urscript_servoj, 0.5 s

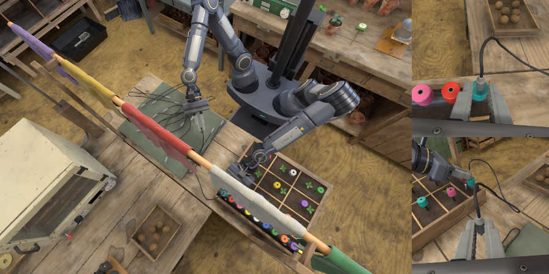R joints 30 16 35 109 43 26 90, 532 -109 240, 56 67 -49, 76 -65 -1, 11. L joints -8 37 2 93 -85 13 -112, 670 130 147, 76 -14 -64, -18 -98 0, 20. Torso joints 509. Base. Camera 784 155 1018, -27 -26 -92, -59 80 -5
servoj([0.5186, 0.2854, 0.6126, 1.8961, 0.7524, 0.4507, 1.5777]) # right
rq_move(230) # right
servoj([-0.1311, 0.6468, 0.0351, 1.6169, -1.4786, 0.2254, -1.9606]) # left
rq_move(210) # left
set_torso([0.509])
set_base([0.000, 0.000, 0.0000])

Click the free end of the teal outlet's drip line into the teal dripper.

servoj([0.4447, 0.3419, 0.6437, 1.9142, 0.7761, 0.3715, 1.5754]) # right
rq_move(255) # right
servoj([-0.1839, 0.2941, 0.0526, 1.8396, -1.4263, 0.2938, -1.9436]) # left
